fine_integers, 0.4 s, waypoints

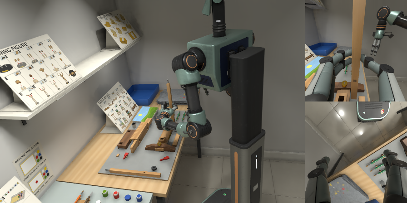R 433 -238 162, 0 0 -100, 0 100 0, 126, tips 0 -75 146, 12 74 147, -12 74 147. L 416 77 238, 56 -83 0, -83 -56 0, 14, tips 0 16 145, 12 -15 146, -12 -15 146. Base. Camera -767 1035 992, 75 -51 -42, -62 -77 -15
43327,-23825,16160,6,-31393,19,12610,0,-7490,14558,1151,7365,14673,-1152,7365,14673,41608,7688,23828,16298,-8653,16334,1426,0,1604,14458,1152,-1535,14621,-1152,-1529,14611,0,0,0

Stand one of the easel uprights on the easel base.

43326,-23770,16171,6,-31393,50,12610,0,-7487,14559,1151,7360,14675,-1152,7360,14675,45392,10588,22982,16535,-8589,16379,1,0,-100,13662,1151,-87,14028,-1152,-131,14018,-2,-3,-2
